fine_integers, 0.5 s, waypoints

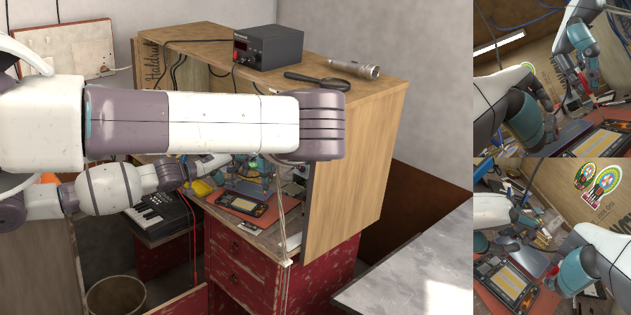R 801 5 857, 3 6 -100, 83 56 6, 0, tips 21 44 153, 25 70 155, 9 56 79. L 793 100 830, 72 -25 -65, -66 5 -75, 0, tips 24 -45 133, 27 -72 135, 9 -54 93. Base. Camera -74 -853 1592, 58 66 -47, 76 -65 3
80149,458,85658,14738,27710,1095,0,2148,4404,15278,2458,7006,15485,883,5571,7875,79260,9980,82985,-16358,19251,-9969,0,2410,-4497,13333,2692,-7170,13546,863,-5433,9292,0,0,0

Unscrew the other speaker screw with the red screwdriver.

80301,328,85458,13773,28296,1284,0,2324,5691,14886,2633,5580,15000,883,5571,7868,79301,10008,82995,-16362,19255,-9969,0,2367,-4457,13345,2667,-7190,13555,877,-5444,9332,-8,-2,0
